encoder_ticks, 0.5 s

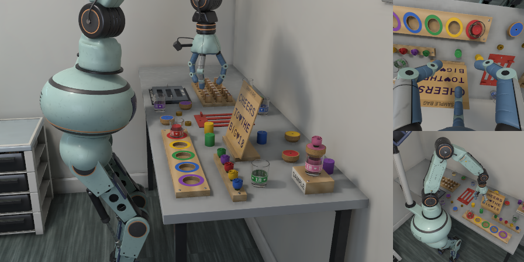R joints 39 13 123 7 38 -110, 295 -250 220, 0 -1 -100, 42 91 -1, 70, tips 0 -43 147, 37 22 147, -37 21 147. Torso joints 290. Base. Camera 41 -1600 594, 15 92 -37, 99 -16 1
2496,2201,3445,2124,2482,799,70,0,-43,147,37,22,147,-37,21,147,290,0,0,2048

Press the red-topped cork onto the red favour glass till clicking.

2483,2341,3141,2109,2644,727,70,0,-43,147,37,22,147,-37,22,147,290,0,0,2048
